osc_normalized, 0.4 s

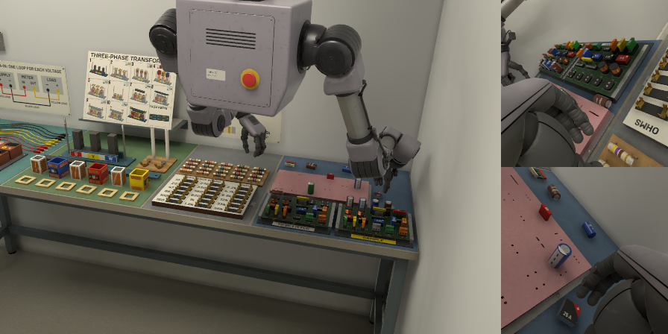R 532 -345 48, 0 0 -100, 87 50 0, 43, tips 15 17 124, 23 75 126, 5 76 125, -11 40 66, -27 38 59. L 479 147 112, 1 -1 -100, 33 95 -1, 30, tips 15 -24 124, 22 -69 125, 5 -69 126, -11 -40 66, -27 -38 60. Base. Camera -1124 -448 844, 85 32 -42, 36 -93 3

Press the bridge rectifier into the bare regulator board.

[0.073, 0.040, -0.098, 0.000, 0.000, 0.000, 0.12, 0.000, 0.006, 0.003, 0.000, 0.000, 0.000, 0.000, 0.000, 0.000, 0.000, 0.000, 0.000, 0.000, 0.000, 0.000, 0.000, 0.000, 0.000, 0.000, 0.000, 0.000, 0.38, 0.000, 0.000, 0.000, 0.000, 0.000, 0.000, 0.000, 0.000, 0.000, 0.000, 0.000, 0.000, 0.000, 0.000, 0.000, 0.000, 0.000, 0.000]
